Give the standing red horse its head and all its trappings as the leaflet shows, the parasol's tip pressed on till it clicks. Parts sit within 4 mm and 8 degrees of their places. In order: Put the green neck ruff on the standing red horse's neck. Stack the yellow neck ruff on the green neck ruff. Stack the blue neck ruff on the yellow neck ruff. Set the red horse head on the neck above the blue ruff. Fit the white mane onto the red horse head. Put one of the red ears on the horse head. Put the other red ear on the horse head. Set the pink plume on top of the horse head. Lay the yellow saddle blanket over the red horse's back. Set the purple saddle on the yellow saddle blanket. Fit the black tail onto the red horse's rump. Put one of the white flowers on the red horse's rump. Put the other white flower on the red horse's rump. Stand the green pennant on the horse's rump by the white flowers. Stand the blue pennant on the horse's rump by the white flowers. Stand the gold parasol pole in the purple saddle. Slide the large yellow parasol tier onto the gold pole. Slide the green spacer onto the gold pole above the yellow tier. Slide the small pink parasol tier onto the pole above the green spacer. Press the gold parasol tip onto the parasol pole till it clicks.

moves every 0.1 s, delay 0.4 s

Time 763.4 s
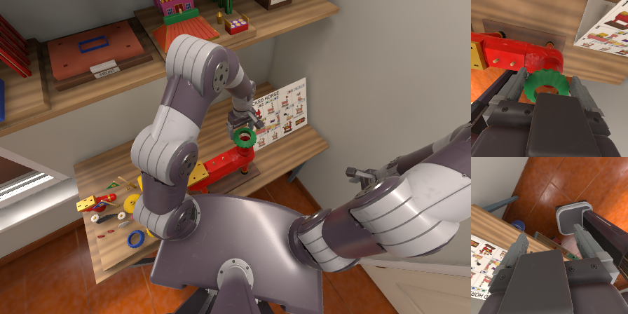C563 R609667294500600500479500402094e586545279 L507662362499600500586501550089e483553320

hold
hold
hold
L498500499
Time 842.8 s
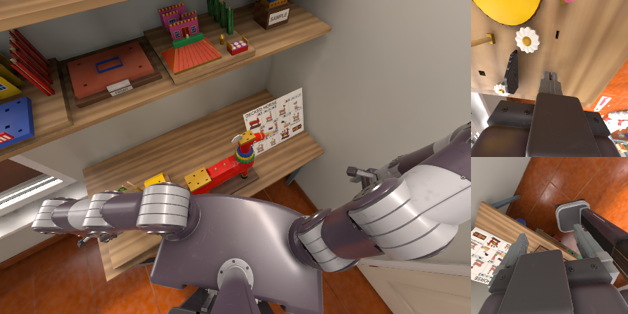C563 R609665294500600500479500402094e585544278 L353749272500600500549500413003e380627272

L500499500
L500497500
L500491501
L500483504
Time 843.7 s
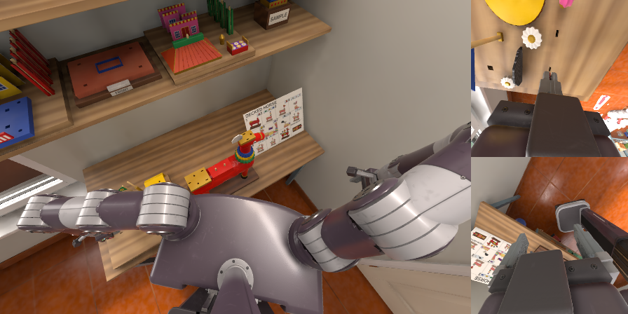C563 R609665295500600500479500402094e585544279 L353742272500600500549500413003e379620273

L533471535
L537473532
L538473530
L540473528
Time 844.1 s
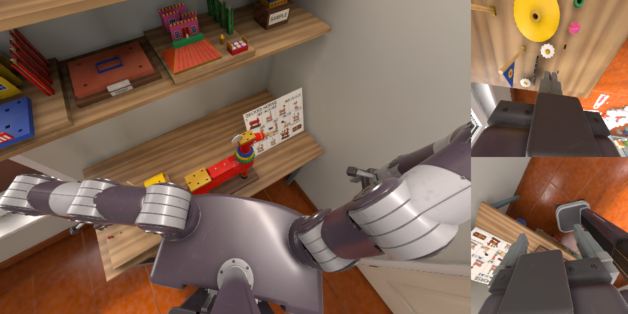C563 R609665294500600500479500402094e585544278 L357730285499600500549500413003e379606283

L542473527
L543474526
L543474525
L542474524
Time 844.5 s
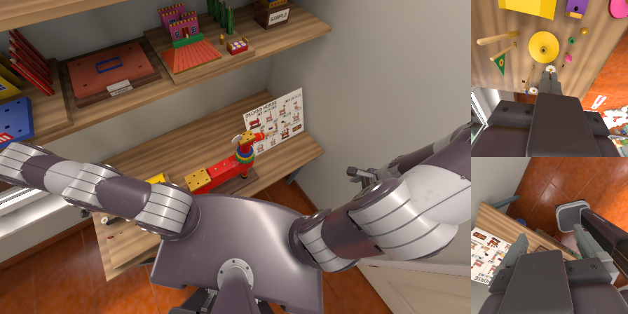C563 R609665294500600500479500402094e585544278 L371718298499600500549500413003e384592295

L542473525
L543473524501500499500
L543474523
L543474522
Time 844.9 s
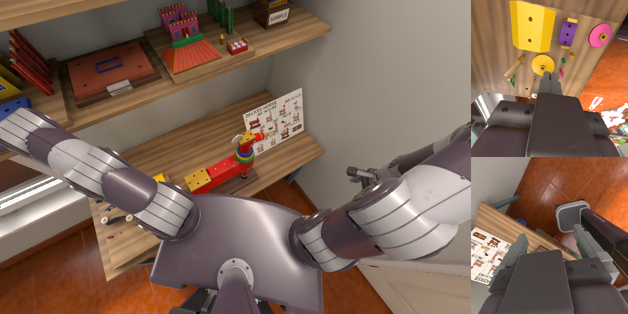C563 R609665294500600500479500402094e585544278 L389706309499600500549500413003e393579308

L544474521
L545473520
L545473519e548475505
Re501500501 L546473519e548476500
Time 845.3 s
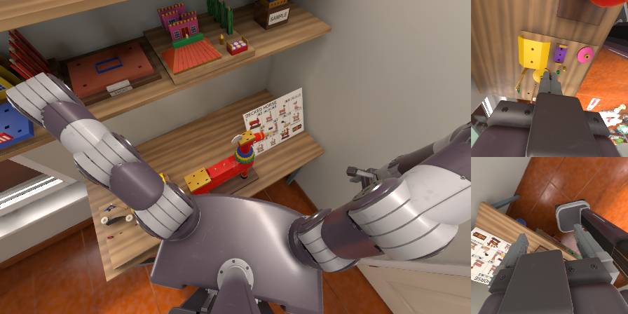C563 R609665294500600500479500402094e585544278 L406695319499600500550501413003e408568319

L545473519500500498500
L545471520
L544470522
L544471522
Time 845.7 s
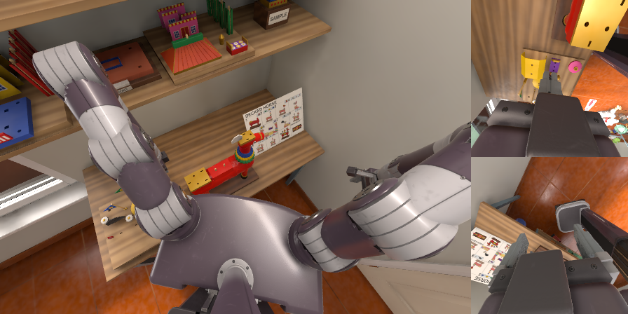C563 R609665294500600500479500402094e585544278 L423685327499600500550501413003e428557324

L545473520
L546473519
L546473519
L546473518
